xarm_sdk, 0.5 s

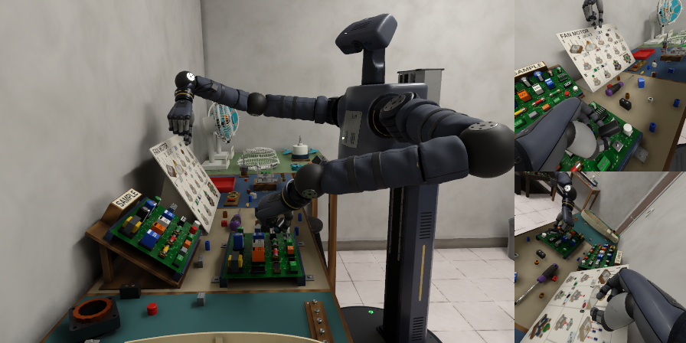R 646 -102 263, 0 0 -100, 18 98 0, 8, tips 15 31 124, 15 63 126, 7 44 74, -10 40 66, -21 39 59. L 419 237 71, -17 -42 -89, -79 60 -13, 10, tips 15 -29 124, 15 -63 125, 6 -44 68, -10 -40 60, -21 -39 54. Base. Camera 593 1065 401, -15 -97 -21, -99 16 -3
right.set_servo_cartesian([645.9, -101.6, 262.7, -180.0, -0.2, 169.9])
right.set_gripper_position(68)
right.move_thumb(15.4, 30.6, 124.0)
right.move_index(15.2, 62.8, 125.6)
right.move_middle(6.6, 43.9, 73.8)
right.move_ring(-9.7, 40.2, 65.8)
right.move_little(-21.2, 39.3, 59.4)
left.set_servo_cartesian([419.5, 237.4, 71.2, -171.5, -25.5, -130.6])
left.set_gripper_position(87)
left.move_thumb(14.8, -29.1, 124.5)
left.move_index(15.4, -63.4, 125.4)
left.move_middle(6.2, -44.4, 67.7)
left.move_ring(-9.6, -40.2, 60.0)
left.move_little(-20.8, -39.1, 54.0)
base.move(0.0, 0.0, 0.0)

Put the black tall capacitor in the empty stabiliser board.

right.set_servo_cartesian([645.8, -101.5, 262.5, -180.0, -0.2, 169.9])
right.move_thumb(15.2, 30.6, 123.9)
right.move_index(15.1, 62.6, 125.5)
right.move_middle(6.5, 43.7, 74.4)
right.move_ring(-9.8, 40.2, 66.3)
right.move_little(-21.1, 39.3, 59.8)
left.set_servo_cartesian([420.7, 243.1, 91.7, -171.5, -25.6, -130.6])
left.set_gripper_position(0)
left.move_thumb(16.5, -41.6, 121.0)
left.move_index(17.1, -52.2, 122.0)
left.move_middle(6.2, -45.4, 62.3)
left.move_ring(-9.7, -40.8, 57.4)
left.move_little(-20.9, -40.2, 51.7)
